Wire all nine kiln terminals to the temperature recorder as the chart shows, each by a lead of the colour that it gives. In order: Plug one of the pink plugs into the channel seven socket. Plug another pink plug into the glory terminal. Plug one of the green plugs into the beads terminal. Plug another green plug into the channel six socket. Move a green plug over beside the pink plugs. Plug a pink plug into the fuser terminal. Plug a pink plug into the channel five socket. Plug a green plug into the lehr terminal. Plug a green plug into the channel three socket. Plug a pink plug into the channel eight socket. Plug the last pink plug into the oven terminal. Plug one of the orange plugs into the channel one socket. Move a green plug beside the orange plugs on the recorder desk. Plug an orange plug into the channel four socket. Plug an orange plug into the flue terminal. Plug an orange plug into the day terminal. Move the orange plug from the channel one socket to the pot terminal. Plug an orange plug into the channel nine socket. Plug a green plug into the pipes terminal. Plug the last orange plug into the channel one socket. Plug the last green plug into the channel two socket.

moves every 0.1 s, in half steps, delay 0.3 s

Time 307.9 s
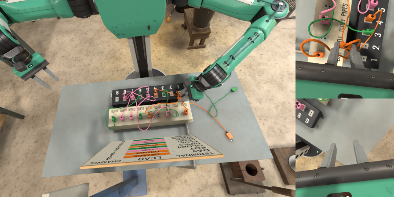C564 R384628335520597484435501424038e314592415 L533667328449586498494498600024e625603394

L503540492
L498530500
L492514501
L484504503
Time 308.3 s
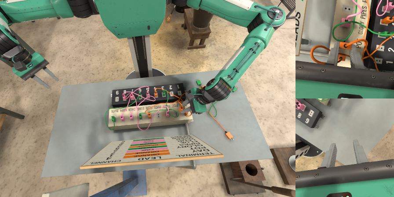C564 R384628335520597484435501424038e314592415 L534671315449586498494498600024e620606386

L478500502
L482498500
hold
hold
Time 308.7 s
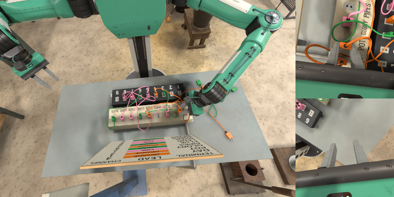C564 R384628335520597484435501424038e314592415 L532676315449586498493499600024e619608385

hold
hold
hold
hold
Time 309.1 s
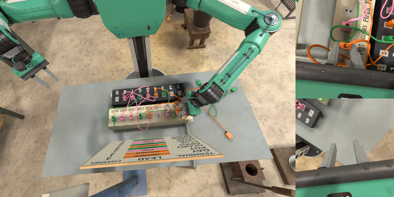C564 R384628335520597484435501424038e314592415 L530676315450586498493499600024e618608384

L502498504
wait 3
L500504500502500500500
L500508498
L500508498
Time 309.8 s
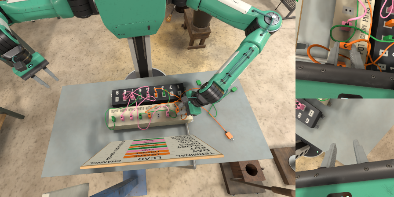C564 R384628335520597484435501424038e314592415 L530676315449586498493499600024e618608384

L500506500
L500508502
L502512504
L502516504
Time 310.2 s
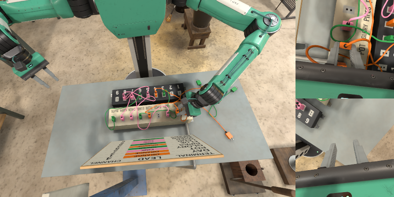C564 R384628335520597484435501424038e314592415 L530677314449586498493498600024e618609383

L500522502
L500526502
L500526502
L500524502
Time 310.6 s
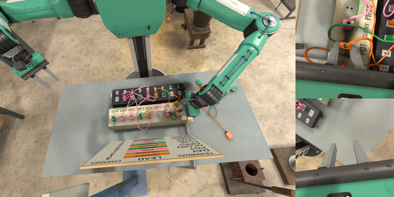C564 R384628335520597484435501424038e314592415 L530679314449586498493498600024e617610383

L500516502
L500506502e497496494
L500498502e498492496
L500496502
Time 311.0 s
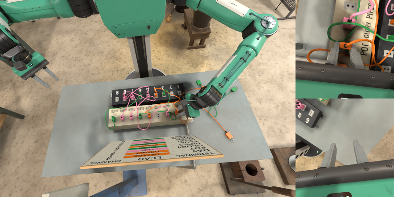C564 R384628336520597484435501424038e314592415 L530681314449586498493498600024e617611383

hold
hold
L500496502500500500514
hold
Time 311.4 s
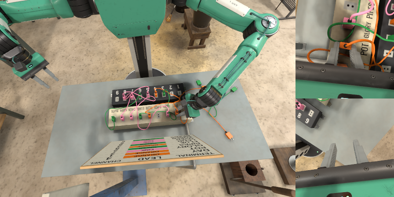C564 R384628335520597484435501424038e314592415 L530681314449586499493498600024e617610383

hold
hold
L504496502
L514476503
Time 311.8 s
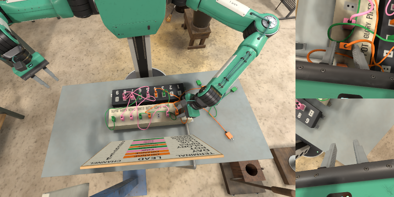C564 R384628335520597484435501424038e314592415 L530681314450586498493498600038e617610383

L526452506500500498500
L539430512501498486500
L548414520503496472500e515436509
L556418543503496462500
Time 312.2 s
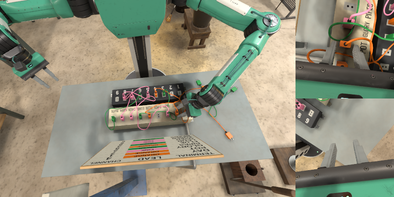C564 R384628335520597484435501424038e314592415 L532677314450586499493498600038e618609384

L559434564504496456500
L563456578504496454500
L565476586506496452500
L564492588506494452500
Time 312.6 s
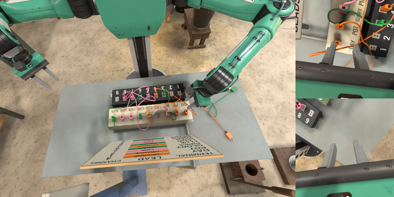C564 R384628335520597484435501424038e314592415 L542661321470595499490498599038e622597388

L563502586506494450500
L561512586508494451500
L561522584508494451500e498494498
L557542579508496451500
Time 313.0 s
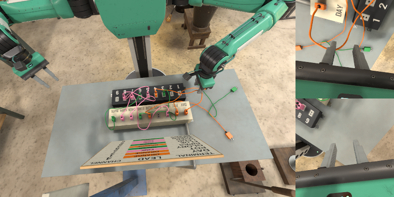C564 R384628335520597484435501424038e314592415 L556656340505600502485499599038e626590395

L550560567508496453500
L546578550510494455500
L539590536510494457500
L534592523507496463500e463548444
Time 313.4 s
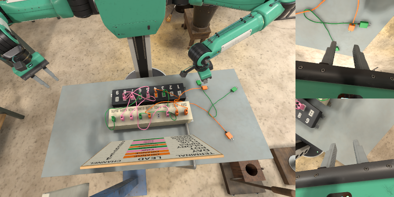C564 R384628335520597484435501424038e314592415 L569663357541591508482500598038e626590395

L531584517505498470500e464546455
L525570512504498482500e474538472
L517554508503500494500
L510530505500500498500
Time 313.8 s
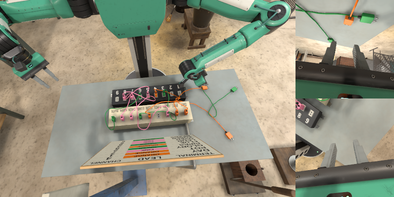C564 R384628335520597484435501424038e314592415 L577683364566573515478500597038e620600385

hold
L500500502
hold
L502502502
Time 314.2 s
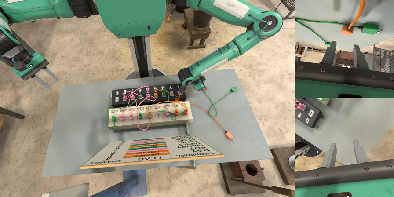C564 R384628335520597484435501424038e314592415 L581693365571569517477500597038e617606381

L506516503500506496500
L512532505501510492500
L514538505501508492500
L514536505
L512530505
